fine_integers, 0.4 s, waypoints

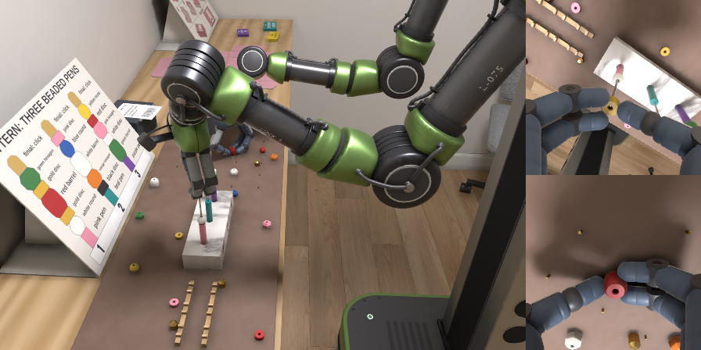R 564 -173 14, 1 2 -100, -71 -71 -2, 10, tips 0 -15 129, 12 12 131, -12 12 131. L 576 194 169, -6 11 -99, 45 -88 -12, 6, tips 0 12 130, 12 -12 130, -12 -11 130. Base. Camera 423 858 666, 5 -82 -57, -100 -6 0
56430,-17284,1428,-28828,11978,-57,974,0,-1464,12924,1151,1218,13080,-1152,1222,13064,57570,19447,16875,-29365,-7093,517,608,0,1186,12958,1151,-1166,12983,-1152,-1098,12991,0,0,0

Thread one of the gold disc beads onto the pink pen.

56436,-17283,1420,-28918,11998,-131,0,0,-1135,12798,1152,1024,13010,-1152,942,12902,57498,19440,17609,-29426,-7108,480,316,0,1031,12905,1151,-996,12866,-1151,-957,12852,-9,66,7
